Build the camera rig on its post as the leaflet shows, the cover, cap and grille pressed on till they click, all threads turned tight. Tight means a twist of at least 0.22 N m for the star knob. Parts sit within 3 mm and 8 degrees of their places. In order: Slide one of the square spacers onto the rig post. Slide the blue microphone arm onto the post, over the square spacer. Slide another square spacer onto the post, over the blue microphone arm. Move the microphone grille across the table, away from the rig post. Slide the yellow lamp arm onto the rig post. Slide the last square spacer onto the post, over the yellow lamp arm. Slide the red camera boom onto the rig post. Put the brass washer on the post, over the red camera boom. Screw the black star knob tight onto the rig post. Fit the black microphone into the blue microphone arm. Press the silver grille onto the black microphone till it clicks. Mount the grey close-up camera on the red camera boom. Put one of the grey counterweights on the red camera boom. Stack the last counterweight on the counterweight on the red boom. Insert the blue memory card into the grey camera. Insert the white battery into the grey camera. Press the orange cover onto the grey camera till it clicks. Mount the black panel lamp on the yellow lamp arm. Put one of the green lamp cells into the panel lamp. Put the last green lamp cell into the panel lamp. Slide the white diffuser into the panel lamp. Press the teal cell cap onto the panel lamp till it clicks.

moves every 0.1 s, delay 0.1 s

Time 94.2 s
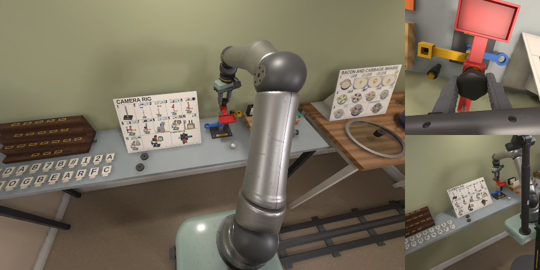C550 R532627414500600500411500455038e544543327

hold
R499499499500500500512
hold
R500500500
hold
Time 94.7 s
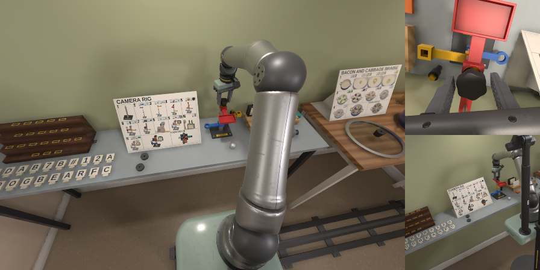C549 R532626414500600500410500457050e544543327

R500500500500487500500
R500500500500465500500
R500500500500451500500
R500500500500447500500e514504501
R500500500500446500500
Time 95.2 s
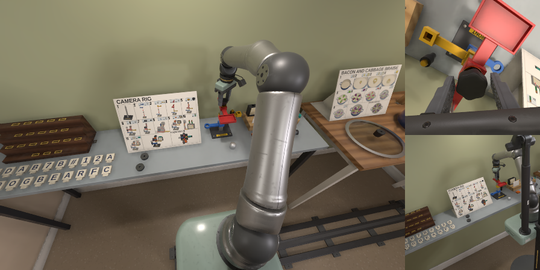C550 R532626414500600500438500422050e547543328

R501500501500446500500
R500500500500446500500
R500500500500446500500e515505502
R500500500500446500500
R500500500500447500500
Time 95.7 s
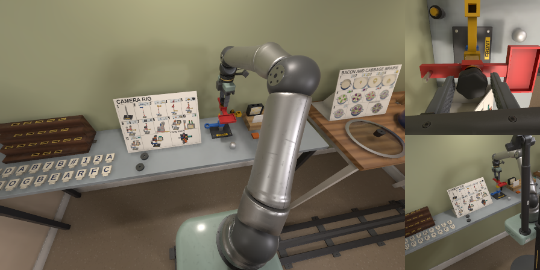C549 R532626414500600500536500407050e554546329

R500501500500447500500e515507503
R500500500500446500500
R501500500500446500500
R499500500500446500500e514509504
R500500500500446500500
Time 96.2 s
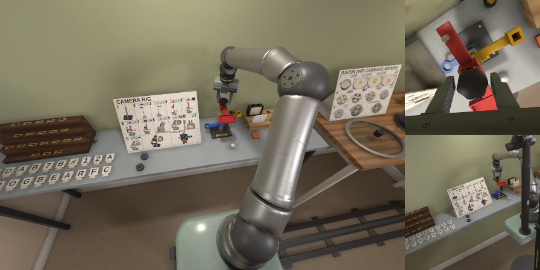C549 R532626414500600500599500484050e561549330

R501500500500447500500
R499500500500447500500e513511504
R500501500500446500500
R501501500500446500500
R500500500500447499500e512512505
